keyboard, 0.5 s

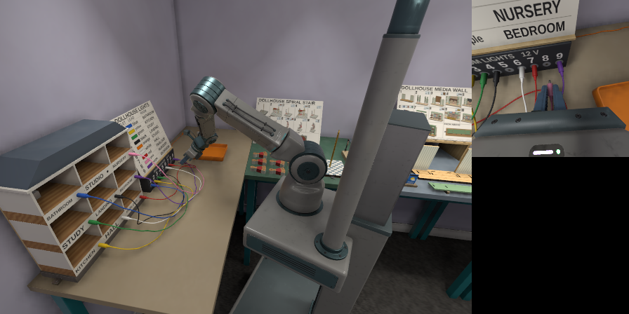R -267 585 995, -65 74 16, 23 0 97, 10. Base. Camera 1426, 1 49 87, 100 -2 0

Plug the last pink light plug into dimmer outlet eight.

> a7 f4 q3 j1 x10
